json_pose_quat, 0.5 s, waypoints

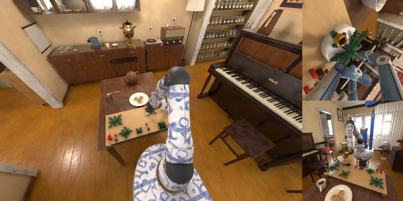R 536 -184 107, 42 -67 -61, 23 -57 79, 36, tips 0 29 102, 21 12 147, -22 13 146. Base. Head -18 47. Camera 16 126 777, 65 -21 -73, -31 -95 0
{"arm": {"position": [0.536, -0.184, 0.107], "rotation": [0.418, 0.875, 0.197, 0.144], "gripper": 0.036, "thumb": [0.000, 0.029, 0.102], "index": [0.021, 0.012, 0.147], "middle": [-0.022, 0.013, 0.146]}, "base": [0.000, 0.000, 0.000], "head": [-0.313, 0.820]}

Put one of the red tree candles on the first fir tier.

{"arm": {"position": [0.457, -0.182, 0.125], "rotation": [0.326, 0.932, 0.141, 0.074], "middle": [-0.022, 0.012, 0.146]}}
